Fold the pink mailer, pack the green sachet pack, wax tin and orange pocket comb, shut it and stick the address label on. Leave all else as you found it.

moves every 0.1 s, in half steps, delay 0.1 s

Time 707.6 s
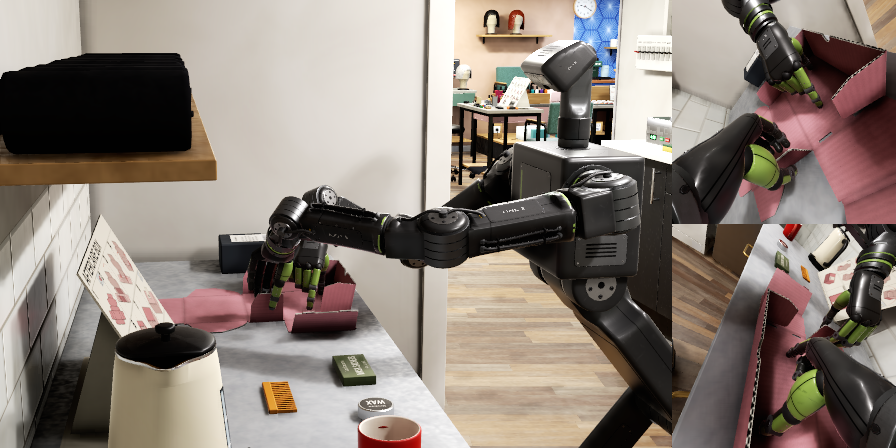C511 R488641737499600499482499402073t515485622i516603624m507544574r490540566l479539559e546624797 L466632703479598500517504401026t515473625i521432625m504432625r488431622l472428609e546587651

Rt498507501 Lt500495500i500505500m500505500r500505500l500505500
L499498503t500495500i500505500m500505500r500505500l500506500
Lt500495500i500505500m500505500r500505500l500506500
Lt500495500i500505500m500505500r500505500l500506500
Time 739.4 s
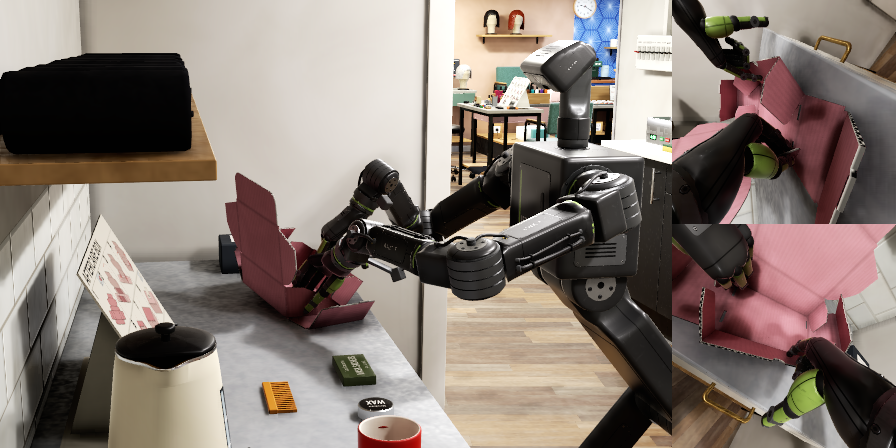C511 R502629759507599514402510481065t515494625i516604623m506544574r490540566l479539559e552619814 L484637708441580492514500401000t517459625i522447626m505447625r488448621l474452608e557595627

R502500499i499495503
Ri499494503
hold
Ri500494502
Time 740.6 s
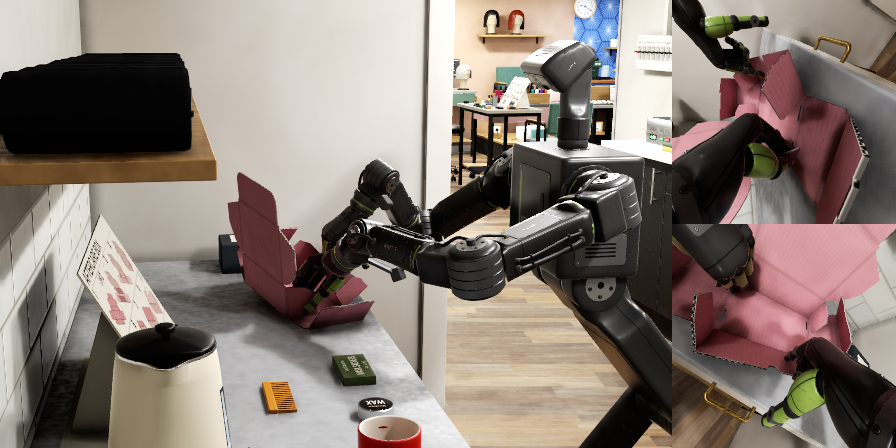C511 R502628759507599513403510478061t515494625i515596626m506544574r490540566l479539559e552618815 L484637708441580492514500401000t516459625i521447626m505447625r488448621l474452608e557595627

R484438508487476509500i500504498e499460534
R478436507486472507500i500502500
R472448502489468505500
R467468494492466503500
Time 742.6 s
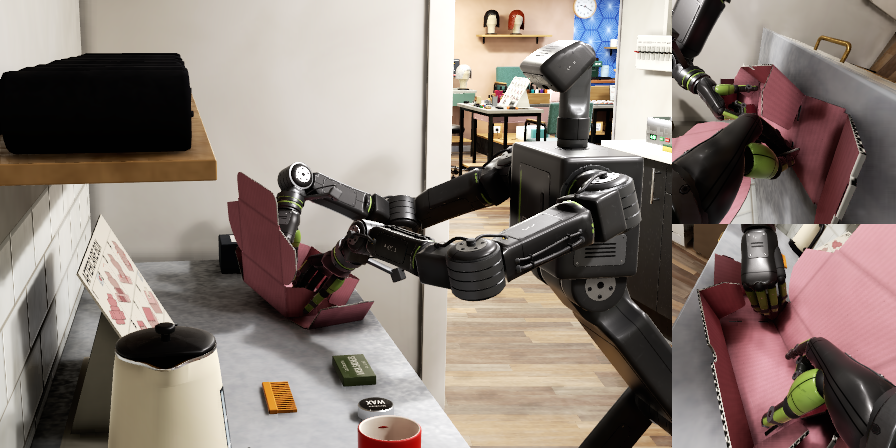C511 R471631750500600500473500404062t515494625i515599625m506544574r490540566l479539559e538608802 L484637708441580492514500401000t516459625i521447625m505447625r488448621l473452608e557595626

R501532497 Li498520490m500504498r500501500l499501499
R502530499t501501500
R502532499
R502530499 Lr501504499l501505498
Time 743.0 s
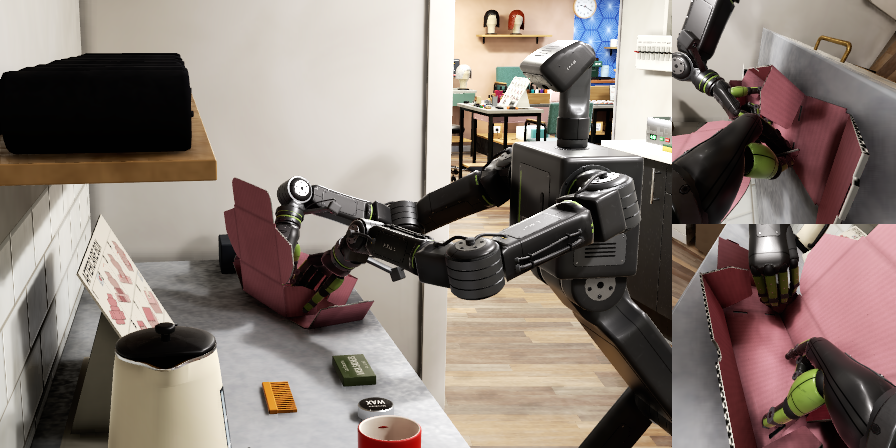C511 R471640750500600500473500404063t514493624i515599625m506544574r490540566l479539559e540612802 L484637709441580492513500401000t515459625i521448625m504446625r487446622l472448609e557595627

R502524496
R503522498t502502500
Rt502503500
Ri500501500
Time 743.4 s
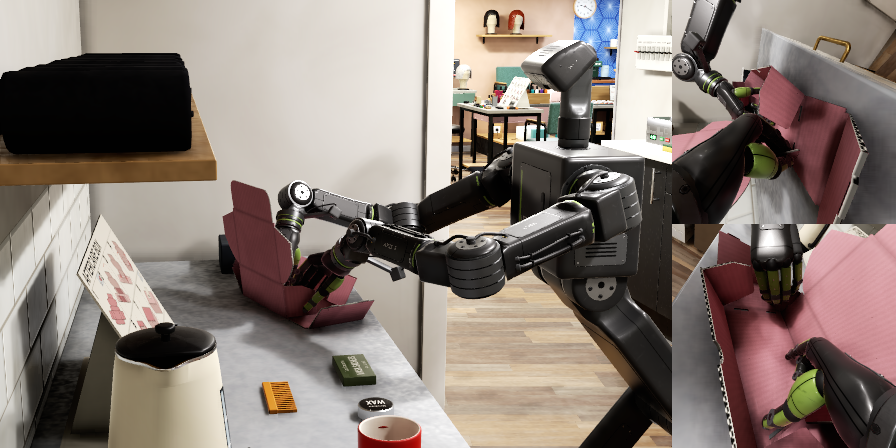C511 R471640749499600500473499404064t514492624i515599626m506544574r490540566l479539559e540612801 L484637709441580492513499401000t515459625i521448625m504446625r488446622l471448609e556595627

Rt503504501 Li498519491r500505498l503506498
hold
R507522500501504497500t503505502
R518522498501512497500
R528522495501518497500t505506502 Li499518491r501506498l503507497
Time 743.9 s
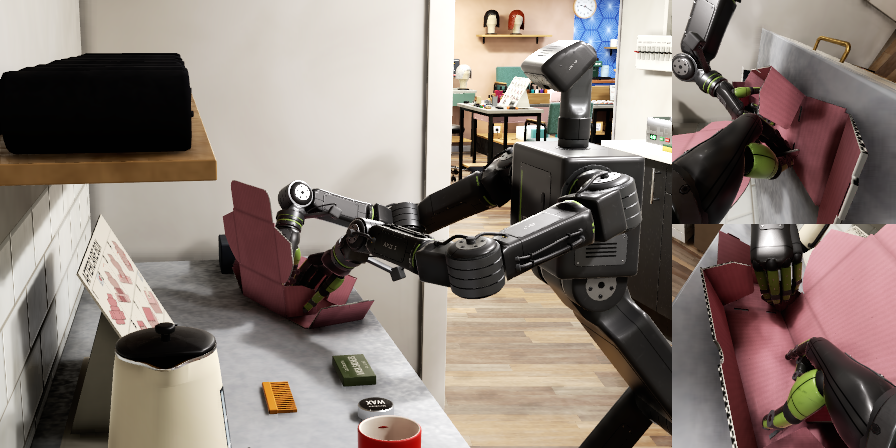C511 R472640750499600500471500404064t511493624i514599626m506544574r490540566l479539559e541613803 L484637709441580492513500401000t515459625i520448625m504446625r487446622l472448609e556595627

R534520494501518497500t509505502
R536520492501518497500t513506502i502499500
R537520490498520497500t509506502i502495501
R532520490498520497500t504511502i501489503m500500498r500500498l500500499
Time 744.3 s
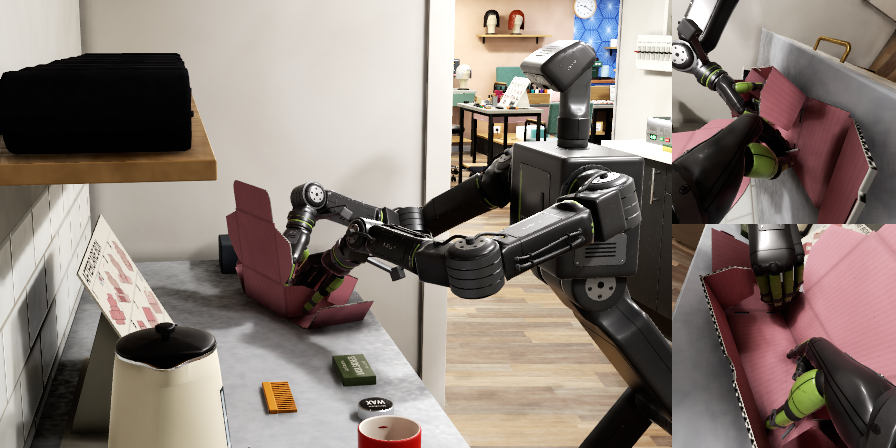C511 R476641749499600501460500408065t511493624i514602625m506544574r490540566l479539559e545616806 L484637709441580492513500401000t515459625i521448625m504446625r487447622l472449609e556595627

R529518490499520498500t503514502i501486503m500500497r500500497l501500497
R533518487499520498500t507510503i501489503m500500497r500500497
R536520485498520497500t510511503i502488502m500500497r500500497l501501497
R530520487499516496500t511509503i502491502m500500497r500500497
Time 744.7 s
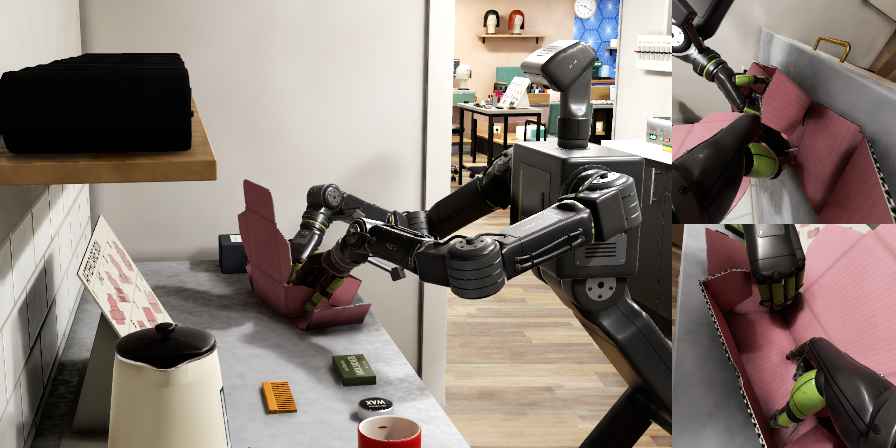C511 R482640747498600501447499415060t504496623i513598626m506544571r490540563l479539557e549619809 L484637709441580492513499401000t515459625i522448625m504447625r487448622l473449609e556595627

Rt511512503i502488502m500500497r500500497l500501498 Lt508466482i498520490r501506498
Rm500500497r500500497l500500498
Rt512510503i502489502m500500497l500501498
Rt512509503i502490502m500500497r500501497l500501498
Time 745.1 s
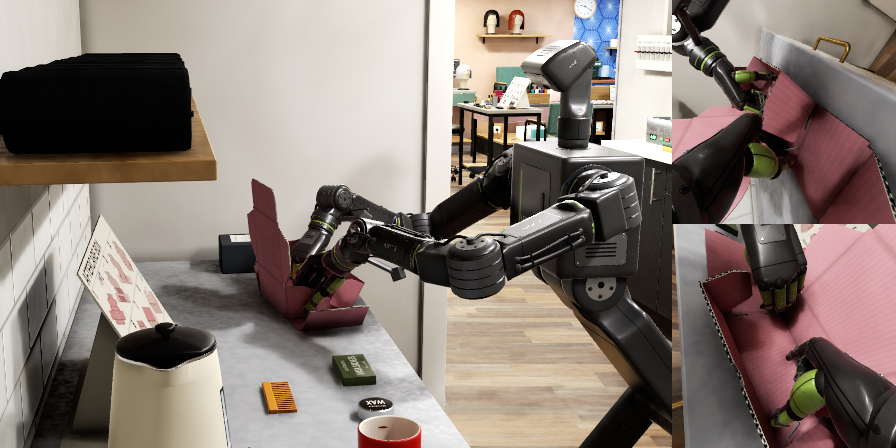C511 R484640746498600501442499419059t503497624i513598626m506544567r490540560l479540554e551621810 L484637709441580492513499401000t515459625i520447625m504447625r487448622l473450609e556595627

Ri502491502m500500497l500501498
Rt512508502m500501498 L499514491501496497500
Rr500501499l500501499 L500516493501490497500
Rt512509503i502490502m500501499 L501516497501486497500
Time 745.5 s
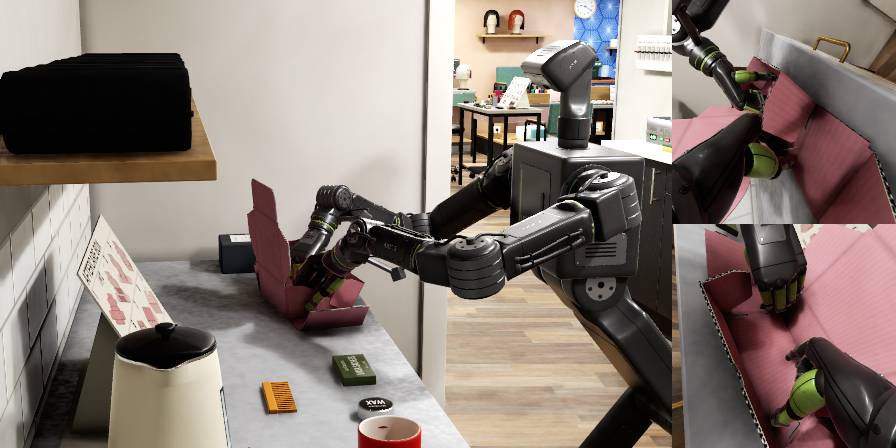C511 R484640746498600501442499419059t503497624i513598626m506544564r490541557l478541551e551621810 L484637709441580491513499401000t515459625i520447625m504447625r487448622l472450609e556595627

Rt511508503i501491502r500501499 L502516499501486497500i500519491r501506497
Rt511506502i501494501r499502499 L502514499502486496500
Rt511507502i501493501 L503514501502486496500
R509522496t511511503i502489502r500501500 L504514499502486499500
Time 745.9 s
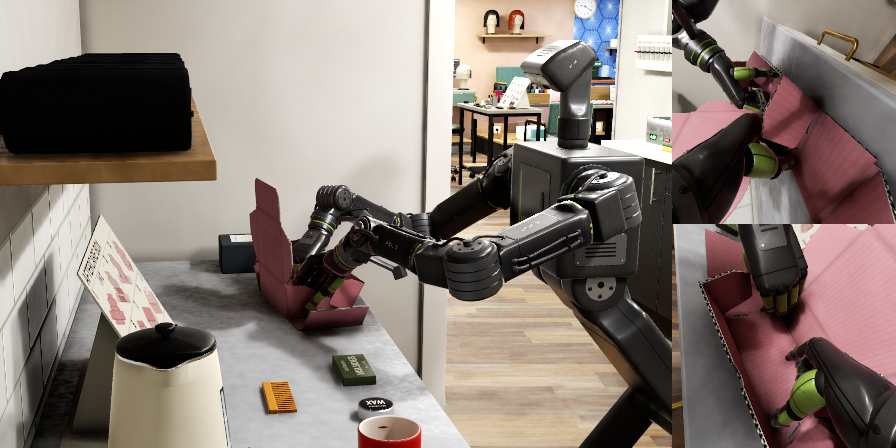C511 R484640746498600500442499419059t503497624i513597626m506545563r490542556l478542551e551621810 L484637710442580486521499402000t515459624i519447625m504447625r487449622l472450609e556596629

R509522496499502496500t512509503i502491502 L506512501503486498500
R507512495t512506502i502494501 L504512499502488496500
R500496493t511505502i501496501m500500501r500500501l501499501
R494470495501500497500t510503502m500499502r500499501
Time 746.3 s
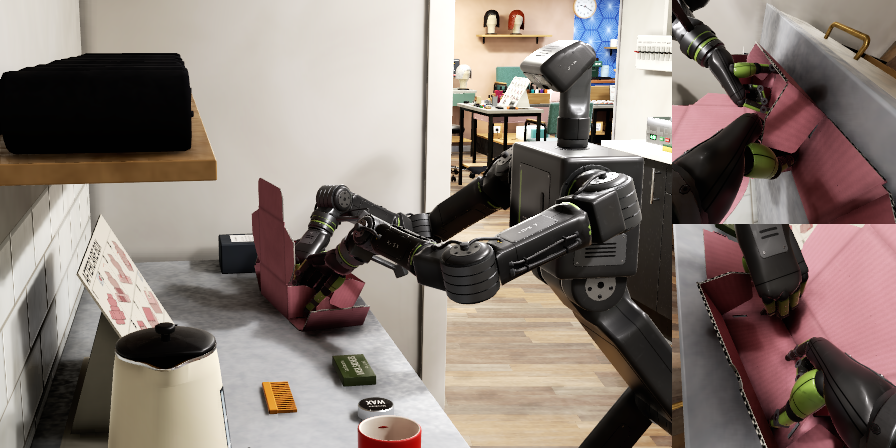C511 R484640746499600500442499419059t505497624i514597626m506545563r490543556l478542551e551621810 L484637711443580482529499404000t515459624i519446625m504447625r487449621l473451608e555598631

R494440502499498498500t505500501i501500500m500499503r500499502l501499502 L505510494
R496420508500494500500t501494499i500506498m500500506r500498505l500499504 Li501521490r501503499
R496414512500492500500t501495499i500506499m500500506l500499504 L505508497502498499500
R498428511500494500500m500500506
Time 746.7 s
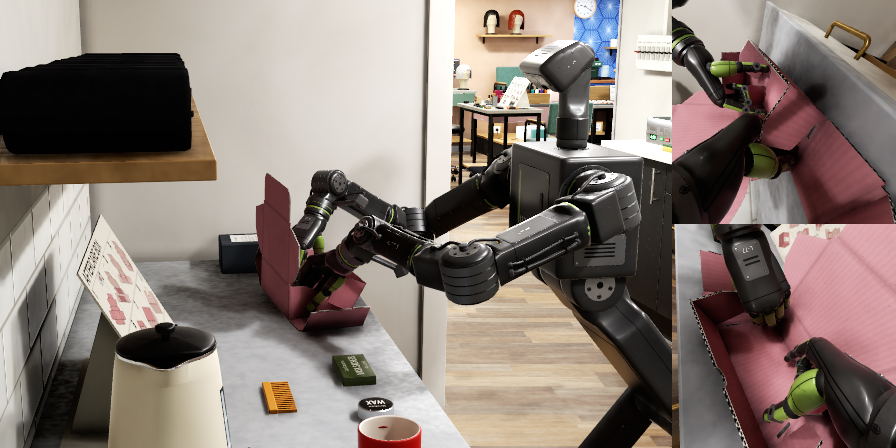C511 R483630746500600501444501417057t515498625i515595626m506544567r490542559l479541553e546616809 L484638711443580482530499405000t515458624i519446626m504447625r487450621l474453608e555598631

R502462506m500499505r500500502l500500502 Li501522489l500502499
Rt500499500r500500502
Rr500500502l500500502
Rr500500502 L502498499500500500500l500501500
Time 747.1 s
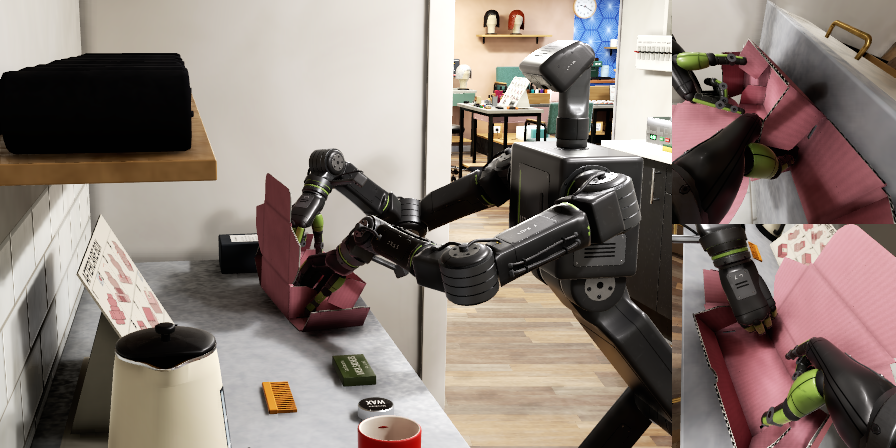C511 R482620748500600500446501416062t515495625i515600626m506543574r490541563l478540557e543611809 L484638711443580482530500405000t516458624i519446626m504447625r488450621l473453607e555598631

Rr500500502
Rl500500501
hold
hold
R502490499l501499501 Lt507468483i500522489l500501499
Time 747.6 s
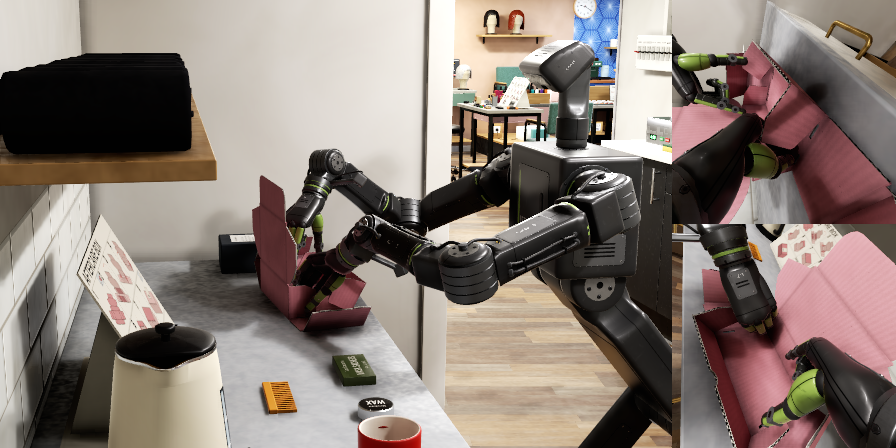C511 R482621748500600500446501416062t515494625i515599626m506543574r490541565l478540559e543611809 L484637711443580481530499405000t516458624i519446626m504447625r488450621l473452608e555598631

R499460503500496500500 L505506497502500499500
R499436506498492501500 L507512495502500496500
R501450504
hold
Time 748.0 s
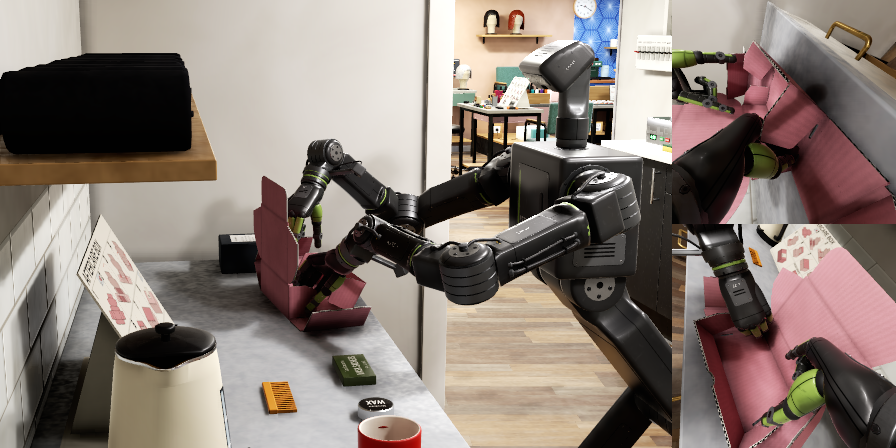C511 R482612749500600500449500414062t515494625i515599626m506543574r490541566l479539560e540606808 L484638711443581482530500405000t516458624i521446626m504447625r488450621l473452608e555598631

hold
hold
hold
R500482524497514499500t500494498i500506498 L506512498
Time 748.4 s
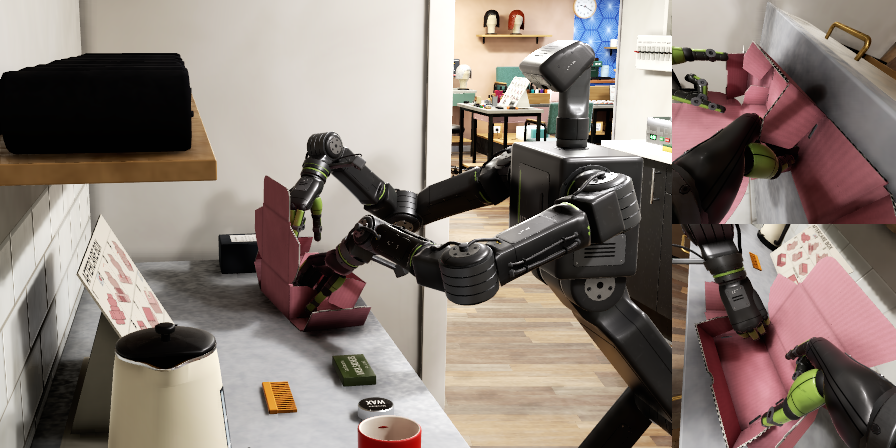C511 R482611750500600500449500414062t515494625i515599626m506543574r490541566l479539560e540606808 L484638711443580482530500405000t516458624i521446626m504447625r488450621l473452608e555598631

R497468553493526497500 L504514499
R496462565491532497500t500495499 L503514501
R498464564491532497500 L503516501
R497472563491530497500 L504518499
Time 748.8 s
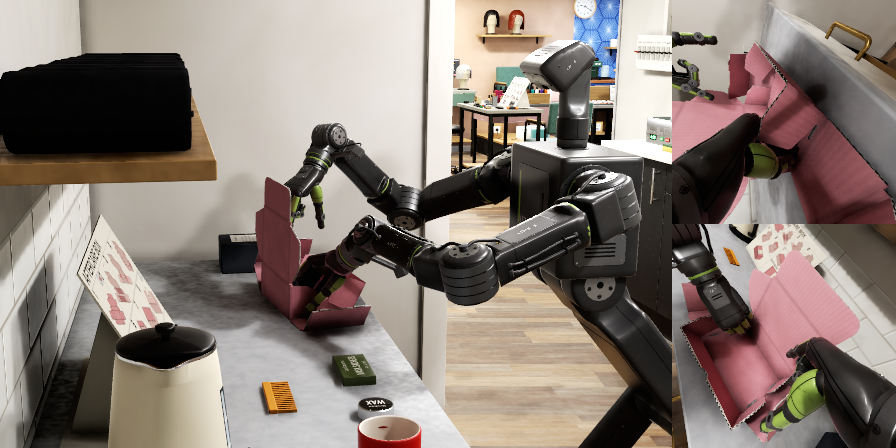C511 R481605761501600494433497426070t515488623i515603624m506543574r490541566l479539560e542605814 L484638712443580482530500405000t516458624i521446626m504447625r488450621l473452608e555599632

R496482561489530498500 L504520499t506468483l500502499
R495496559488532496500
R495506559488530496500
R495514559488530496500
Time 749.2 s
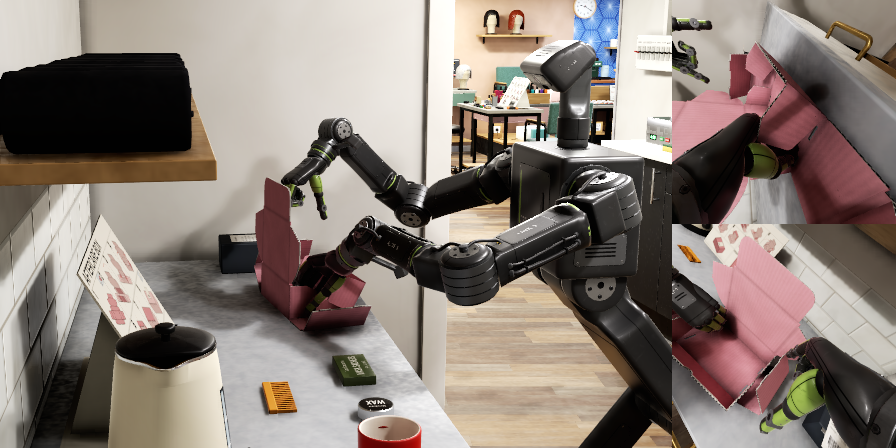C511 R479603776502599484416492446070t515488623i515603624m506543574r490541566l479539560e550605823 L484638712443580482530500405000t516458624i521446626m504447625r488450621l472452608e555599632

R495518559487530495500 L505520497
R495518559487530495500
R495516557488528496500
R498508533494516499500
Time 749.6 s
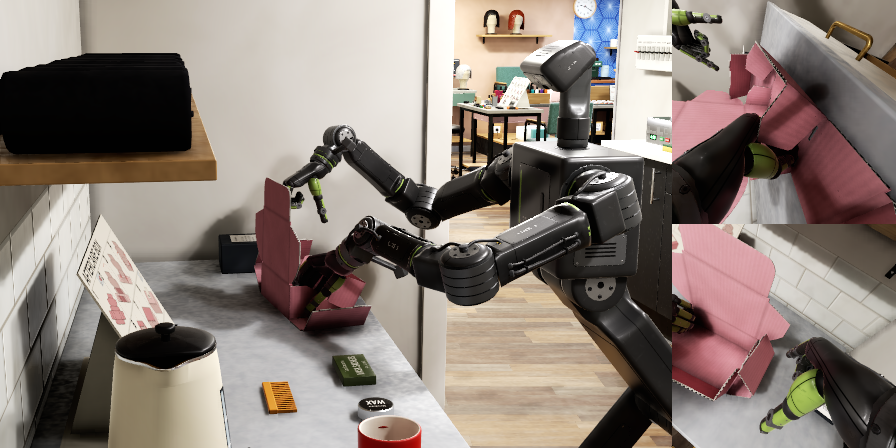C511 R478607789500596473406491467070t515488623i515603624m506543574r490541566l479539560e557607829 L484638712443580482530500405000t516458624i521445626m504447625r488450621l472452607e555599632

Li498523489l501502499
R501498497
hold
R501504497499500498500
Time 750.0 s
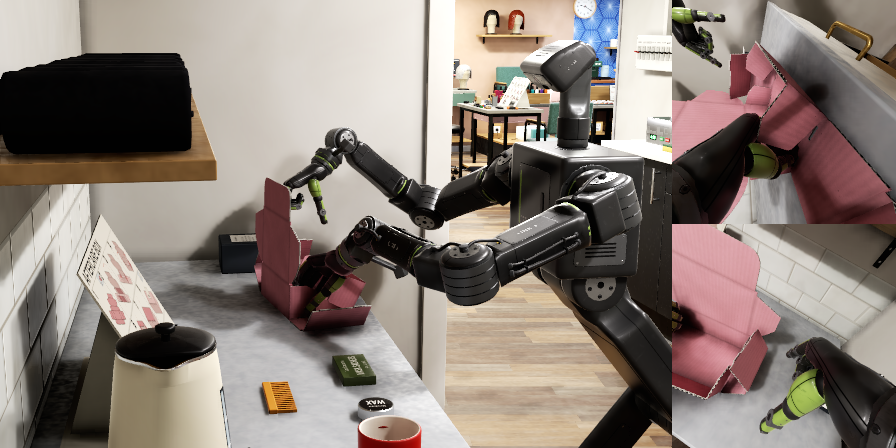C511 R477608790500596473405491469070t515488623i515603624m506543574r490541566l479539560e558607829 L484638712443580482530500405000t516458624i521445626m504447625r488450621l473452607e555599632

R504532492491500497500 L505518497
R505562487484500494500 L505514497
R506576484481500494500 L505512497
R508576483479500495500 L505510497
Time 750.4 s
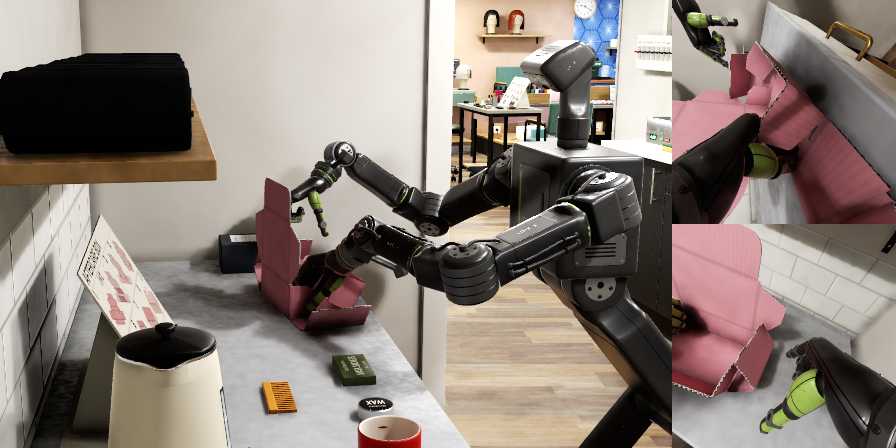C511 R478617788503594465405492470070t515488623i515604624m506543574r490541566l479539560e561612829 L484638712443580482530500405000t516458624i522445626m504447625r488450621l473452607e555599632

R510564479481502494500 Lt505468484i498524488l502502499
R512548472483504492500
R512534468482506495500
R514524467483506497500
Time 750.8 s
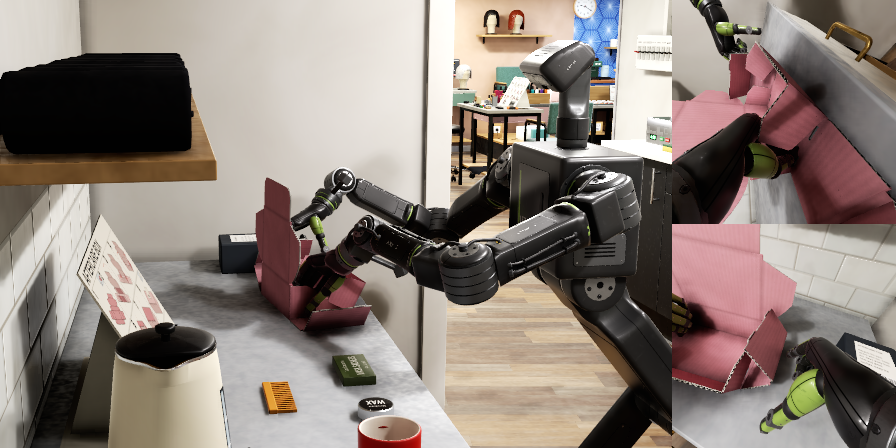C511 R480630782507587452404493473070t515488623i515604624m506543574r490541566l479539560e566620826 L484638712443581482530500405000t516458624i520445626m504447625r488450621l473452607e555599632

R515508465485506503500
R517494464486508507500
R517490464483508507500 L503512498
R514490464482508505500i501503499 L503514498
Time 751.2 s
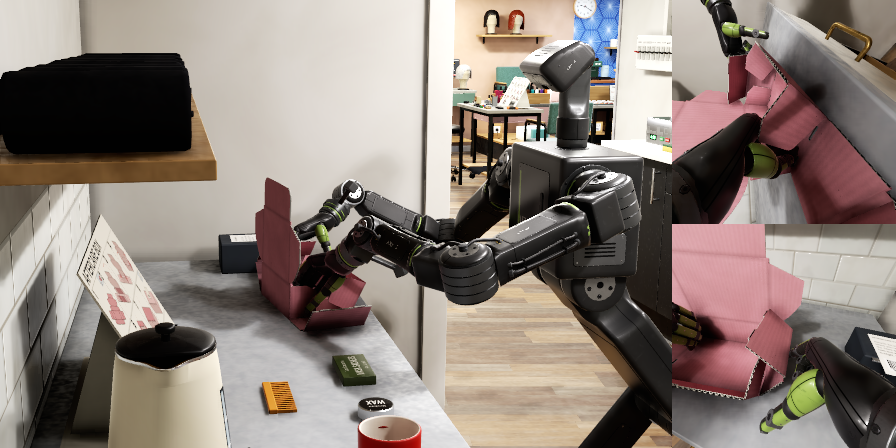C511 R483631775502581441403488480071t515488623i515604624m506543574r490541566l479539560e572627824 L484638712444581482530500405000t516458624i520445626m504447625r488450621l473452607e555599632

R512492465480506506500 L505518497
R513494469480504506500 L505520497
R508496480485502503500
hold
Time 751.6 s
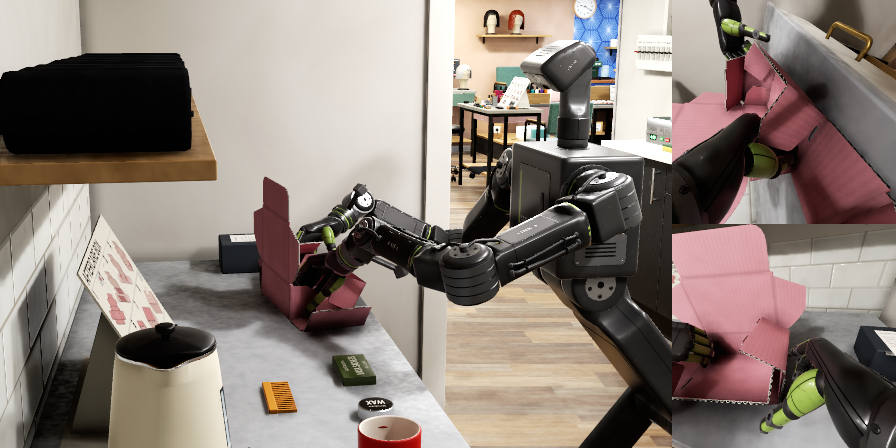C511 R485629768495571430402481488072t515488623i514606623m506543574r490541566l479539560e577633820 L484638712443580482530500405000t515458624i519445626m504447625r488450621l473452607e555599632

R501498494 Ll501502500
Ri503502500
Rt500505501i502495501
R498498494500500500500t500511501i501488502 Ll501500500
R495498493498502497500t500515501i501484502
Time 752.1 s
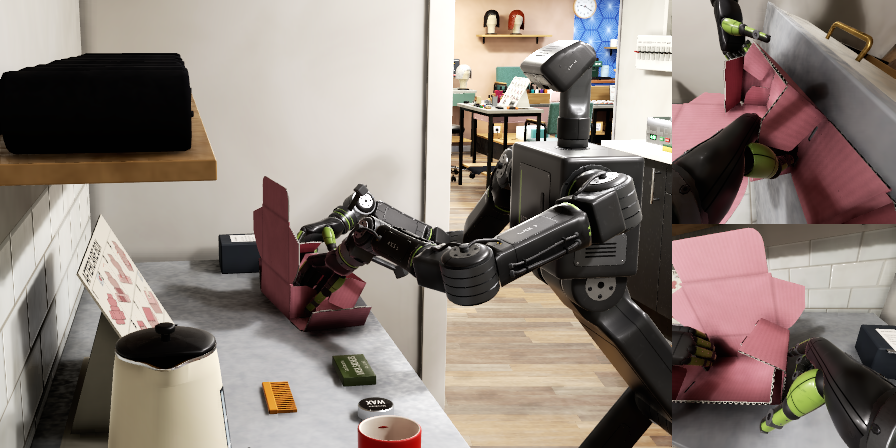C511 R485629768495570429402481488070t515489623i514606623m506543574r490541566l479539560e577634820 L484638712443580482530500405000t515458624i519445626m504447625r488451621l472453608e555599632

R495496493498502497500t500506501i502493502
R495496493496502498500t500509502i502486503m500500499r500500499l500500499
R495496493496504498500t501523501i503472501m500500497r500500497l500500497
R495496493497504495500t502538497i504459497
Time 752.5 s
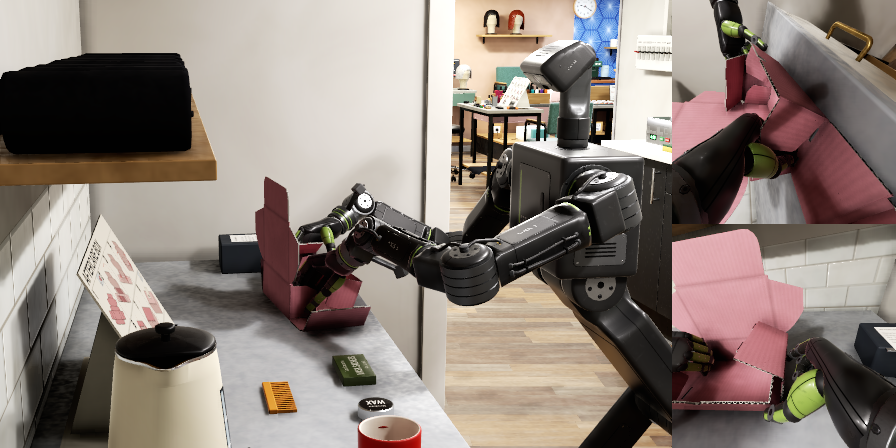C511 R484629767494568427402483493050t515503626i513592626m506543573r490541565l479539559e577634819 L484638712443580482530500405000t515458624i519445626m504447625r488450621l473452608e555599632

R495496493497502495500i504466495m500500497r500500497l501500497
R495496493496502498500t502531490i505468488m500500497r500500497
R494496492496502498500t502528490i504474490m500500497l501501498 L503520498t505464479i500522489m500508495r500503498l500498501
R496496491495502496500t500517495i502485496m500500497r500500497l500501498
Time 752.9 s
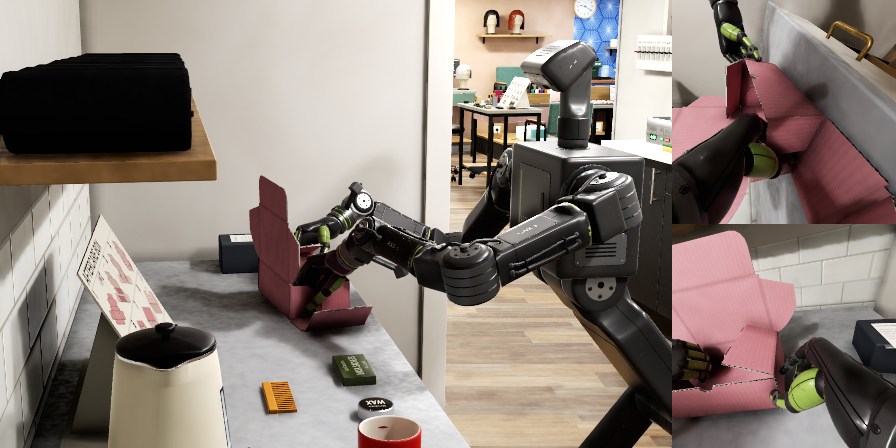C511 R482628767492566425401485497009t517528624i516562623m506543569r490541561l479539556e576634818 L484638712443580482530500405000t515458624i519445626m504447625r488451621l473453608e555599632

R497498488495502496500t498509497i501493499m500500497l500500498
R497498488496502498500t498505499i500497500m500500497r500501497l500500498
R498498487498500497500t498503499i500499500m500500497l500501498
R499500488t499501500i500501501m500501499r499501499l500501499
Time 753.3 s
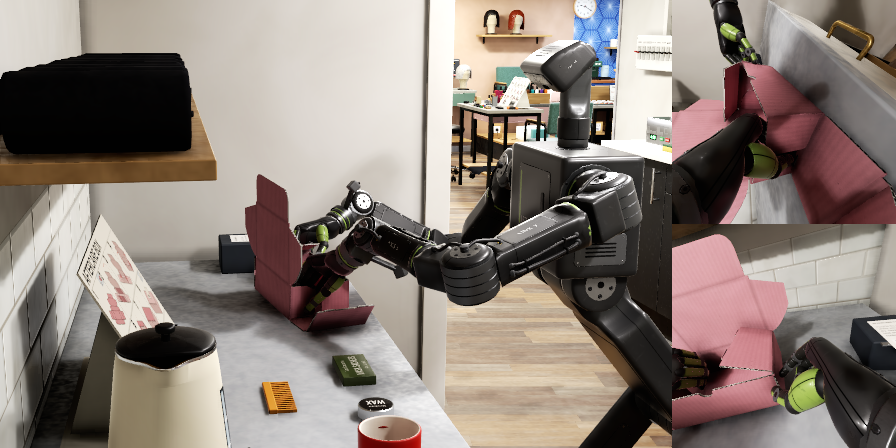C511 R481627767491564424401487501007t516530624i516561624m506543565r491541558l479540553e576635817 L484638712443580482531500405000t515457624i520444626m504448624r487452620l473451609e555599632

Rt499500500i500502501m500501501r499501501l500501501
Rt499499500i500503501m500501503r500500502l500500502
Rt500501500i500499500m500500504r500500503l500499503
Rt500501500i500498500m500500504r500499503
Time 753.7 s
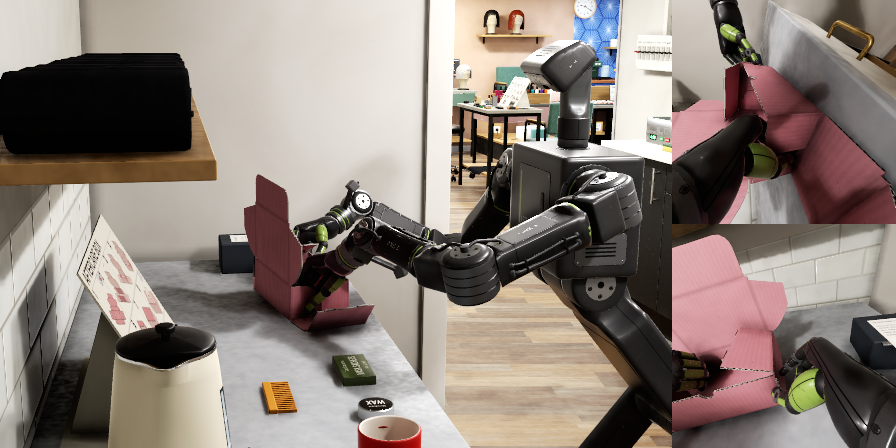C511 R481627767492564424401488501010t515529624i515564625m506544566r490542559l478541554e575635817 L484638712443580482531501405000t515457624i520444626m504448624r487451620l473451609e555599632

Rt500500501i500498500m500500502
R501500494500498500500t500491502i499508502m500500502r500500502l501500502
R499500498t500474502i499526502m500500502r500500502l501499502
R494498502t501465499i499534499m500501503r500500502l500499504
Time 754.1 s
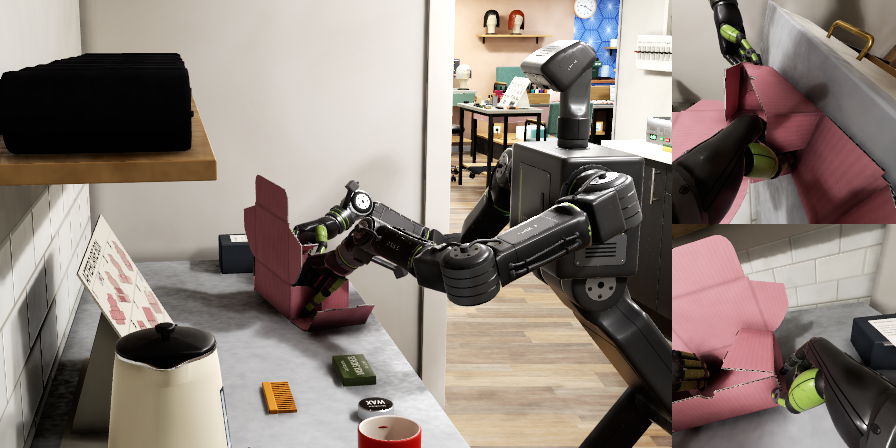C511 R481627767492564423401488501014t515526625i515567626m506544569r490541562l478540556e575635817 L484638712443580482531501405000t515457624i520444626m504447624r487451620l473451609e555599632

R495498506t500470496i501531495m500500502r500500502l500500502
R496498505500498500500i501516496m500500504r500500502l500500502
R496498501500496500500t500493498i501506498 Lt505466481
R496498498502496499500i501501500m500500502r500499501
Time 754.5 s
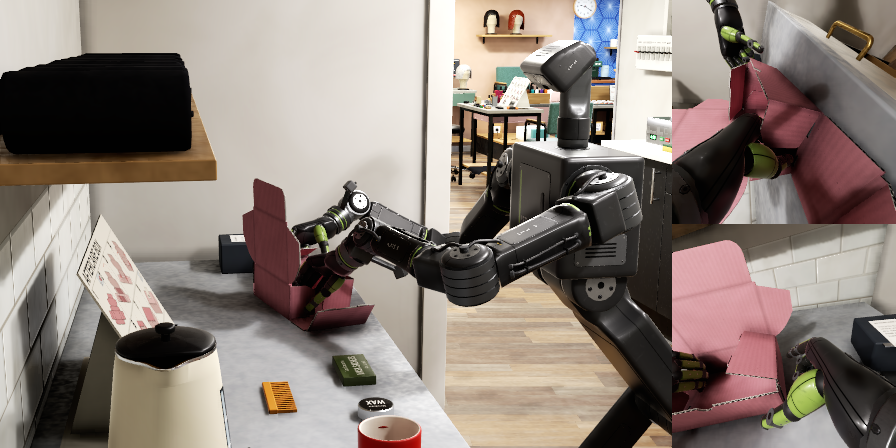C511 R480627767493563423401488499071t515489623i515605623m506544573r490541565l478539559e574634817 L484638712443580482530500405000t515456624i520444626m504447624r487450621l473451609e555599632

R496498498502496499500r500499501
R495498496
R497498495500498500500
R498498497500496500500
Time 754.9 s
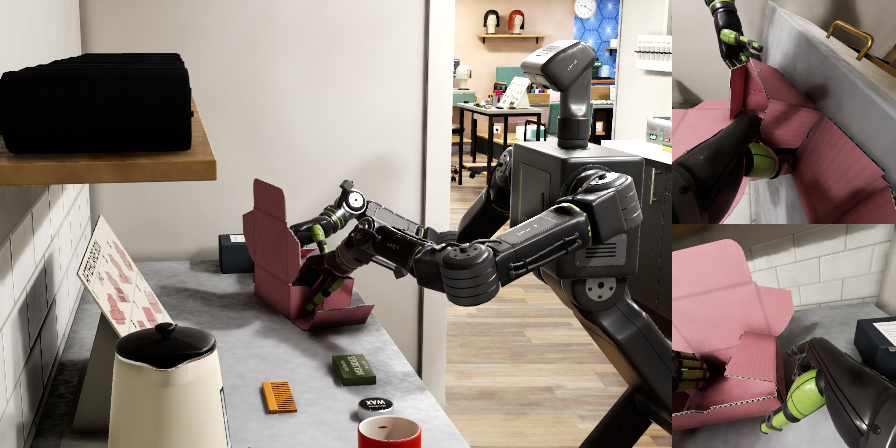C511 R479627767495564423401489497072t515488623i515606624m506544574r490540566l478539560e572633817 L484638712443580482530500405000t515457624i520444626m504447624r487450621l473451609e555599632

R496498498500496500500
R495498496500496500500
R497498495501496497500
R498500497501496497500
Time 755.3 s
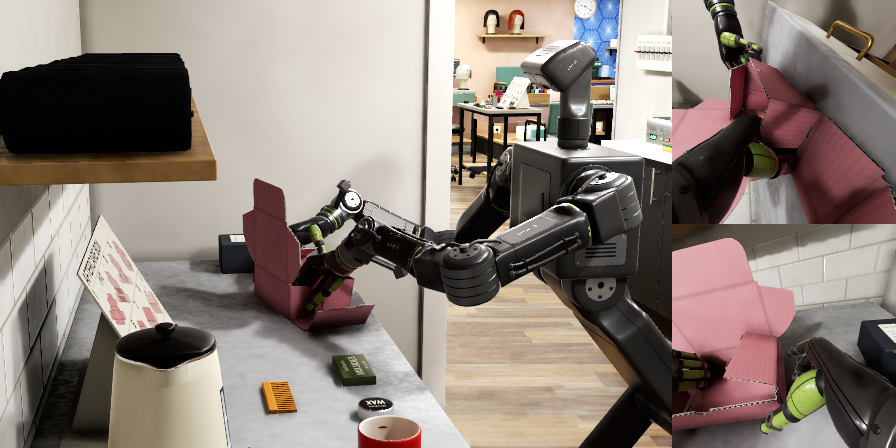C511 R478627766498564423401489493072t515487623i515606624m506544574r490540566l478539560e570632816 L484638712443580482530500405000t515457624i520444626m504447624r487450621l473451609e555599632

R496498498
R495496496500496500500
hold
R498500497500496500500
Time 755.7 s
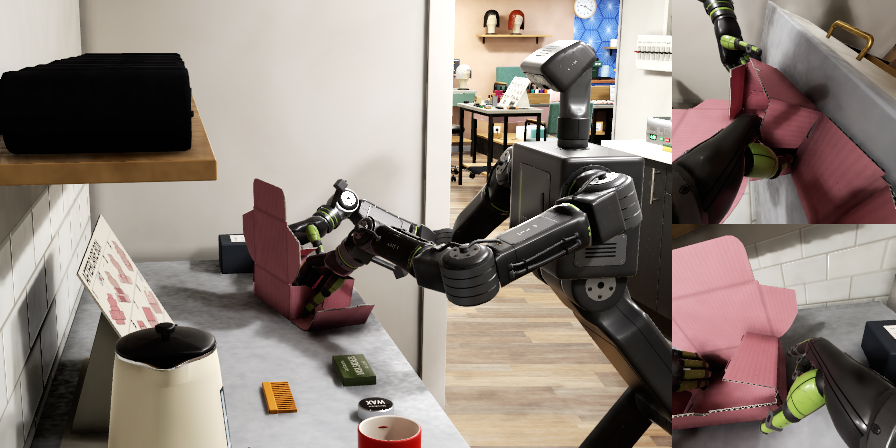C511 R477627766501564423401490491072t515487623i515606624m506544574r490540566l478539560e568631816 L484638712443580482530500405000t515457624i520444626m504447624r487450621l473451609e555599632

R497500495500496500500
R495498496
R496498498502496499500
R496498498
